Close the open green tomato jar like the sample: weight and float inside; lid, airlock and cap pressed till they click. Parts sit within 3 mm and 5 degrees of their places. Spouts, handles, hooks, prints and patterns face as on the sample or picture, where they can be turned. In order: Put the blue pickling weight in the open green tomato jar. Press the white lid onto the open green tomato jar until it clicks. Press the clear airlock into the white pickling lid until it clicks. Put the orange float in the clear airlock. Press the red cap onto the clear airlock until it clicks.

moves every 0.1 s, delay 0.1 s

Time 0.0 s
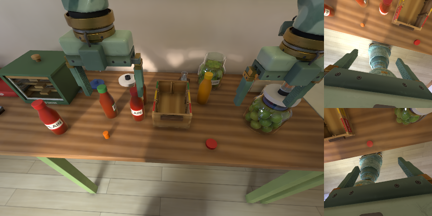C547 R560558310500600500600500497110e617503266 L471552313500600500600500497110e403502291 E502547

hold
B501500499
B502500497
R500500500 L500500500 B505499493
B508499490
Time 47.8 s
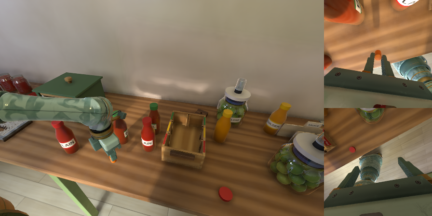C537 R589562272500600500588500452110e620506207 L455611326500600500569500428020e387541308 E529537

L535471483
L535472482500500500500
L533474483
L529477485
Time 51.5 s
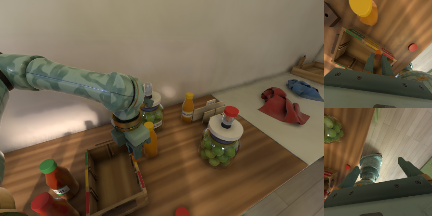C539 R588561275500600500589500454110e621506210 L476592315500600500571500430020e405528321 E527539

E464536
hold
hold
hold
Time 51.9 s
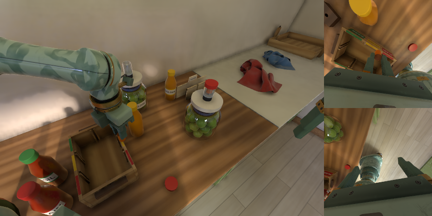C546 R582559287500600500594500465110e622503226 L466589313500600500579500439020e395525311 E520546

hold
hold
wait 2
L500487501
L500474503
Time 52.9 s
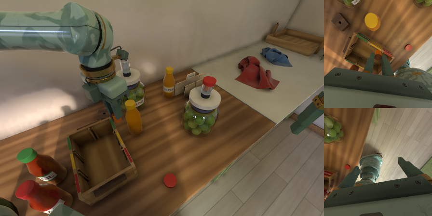C546 R582559287500600500594500466110e622503227 L465572323501600500579500439020e394518309 E520546

L498481549
L497483551
L497484551
L497484551
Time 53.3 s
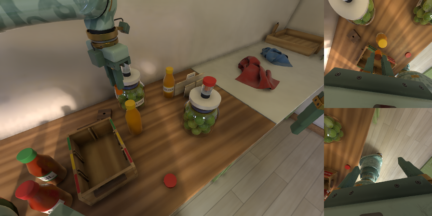C546 R582559287500600500594500466110e622503227 L464563348501600499579499439020e400516312 E520546

L498484551
L498484551
L497485551
L497486549
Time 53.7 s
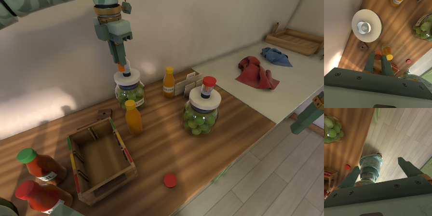C546 R582559287500600500594500466110e622503227 L462555370501600499579499439020e412514318 E520546

L498490543
L499496535
L499504521
L499510509
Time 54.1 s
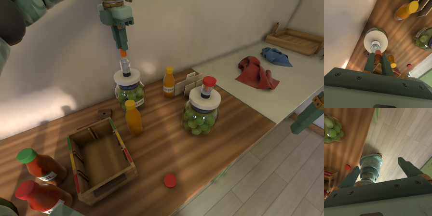C546 R582559287500600500594500466110e622503227 L462555383500600499579499439020e425515322 E520546

L499508503
hold
hold
hold
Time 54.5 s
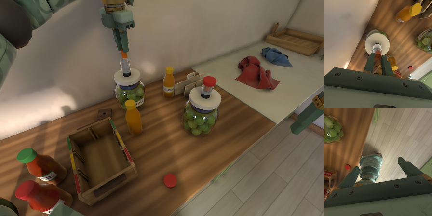C546 R582559287500600500594500466110e622503227 L462556383500600500579500439020e426516323 E520546

L498502498
L496505497
L496508498
L498510499
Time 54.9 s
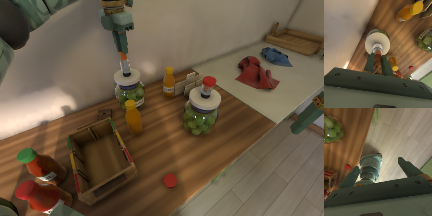C546 R582559287500600500594500466110e622503227 L461558383500600500579500439020e423517322 E520546

L500512499
L500512499
L500512500
L500511500
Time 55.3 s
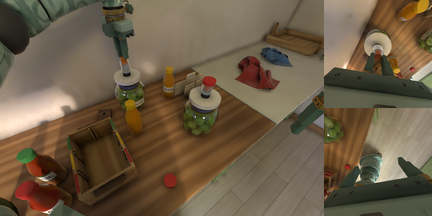C546 R582559287500600500594500466110e622503227 L461564383500600500579500439020e422520323 E520546

L500507499
hold
hold
hold
hold
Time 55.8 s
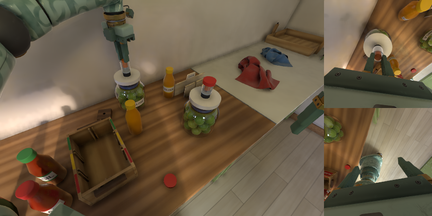C546 R582559287500600500594500466110e622503227 L461566382500600500579500439020e421521323 E520546

L500499500500500500513
hold
hold
L500500499
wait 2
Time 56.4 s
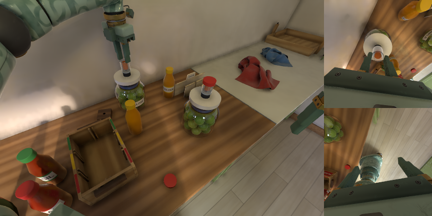C546 R582559287500600500594500466110e622503227 L461566383500600500579500439033e422521323 E520546

L500488498
L502478494500500500537
L509481480
L516492465
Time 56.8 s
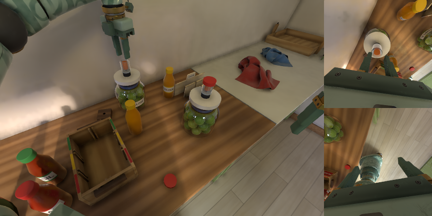C546 R582559287500600500594500466110e622503227 L463560379500600500579500439066e420517322 E520546

L520505457
L521515455
L521519455
L521520454
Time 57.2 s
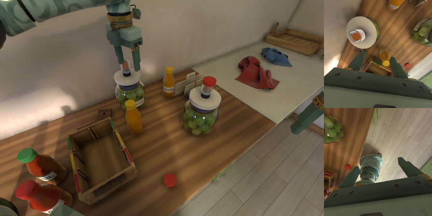C546 R582559287500600500594500466110e622503227 L472565360500600501579501439070e413517319 E520546

L521519454
L521519455
L522520454
L522520454
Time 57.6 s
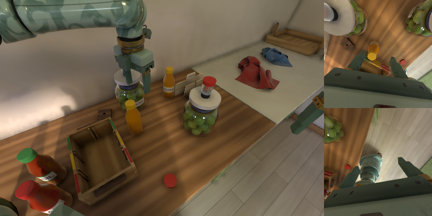C546 R582559287500600500594500466110e622503227 L482574338500600501579501439070e413518319 E520546

L521520454e511499505
L521520454e516498505
L522519454
L522520454
